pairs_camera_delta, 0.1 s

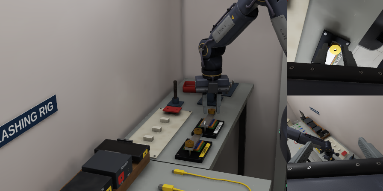R 370 -513 1432, -80 56 -23, -45 -30 84, 110. L 238 50 1463, 5 94 34, 100 -3 -6, 34. Camera 619, -5 -94 -35

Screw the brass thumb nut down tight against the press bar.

R: position x=+0 y=+0 z=+0 | L: position x=+0 y=+0 z=+1 rotation rx=-0.9 ry=-17.3 rz=-6.5 grip=-17
